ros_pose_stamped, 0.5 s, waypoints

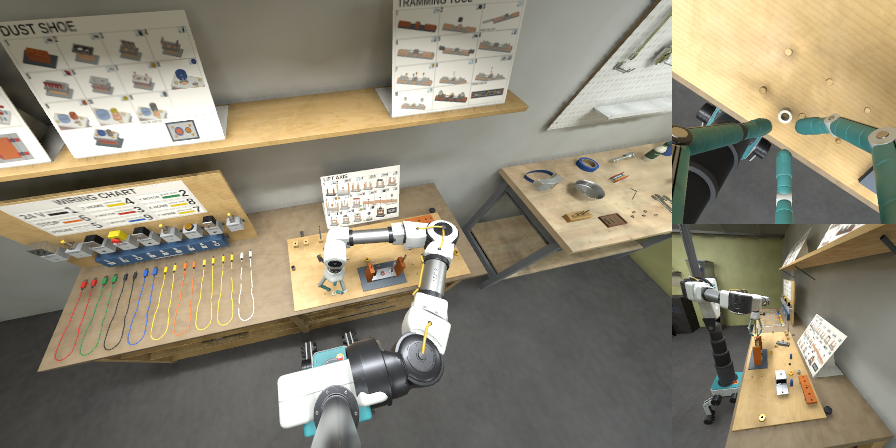R 344 -72 88, -9 5 -99, 8 -100 -5, 26, tips 0 -20 200, 17 9 199, -17 10 199. Base. Camera 51 -22 1085, 53 -11 -84, -21 -98 0
pose: {position: {x: 0.3437, y: -0.0724, z: 0.0878}, orientation: {x: -0.998, y: -0.039, z: 0.046, w: 0.025}}
gripper: {position: 0.0262}
thumb: {thumb_x: 0.0000, thumb_y: -0.0196, thumb_z: 0.1995}
index: {index_x: 0.0166, index_y: 0.0093, index_z: 0.1994}
middle: {middle_x: -0.0170, middle_y: 0.0101, middle_z: 0.1995}
base: {forward: 0.0000, left: 0.0000, turn_left: 0.000}

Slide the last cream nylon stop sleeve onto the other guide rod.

pose: {position: {x: 0.3426, y: -0.0721, z: 0.0804}, orientation: {x: -0.998, y: -0.040, z: 0.045, w: 0.025}}
gripper: {position: 0.0264}
index: {index_x: 0.0168, index_y: 0.0095, index_z: 0.1995}
middle: {middle_x: -0.0170, middle_y: 0.0102, middle_z: 0.1994}
base: {forward: 0.0000, left: 0.0002, turn_left: 0.000}
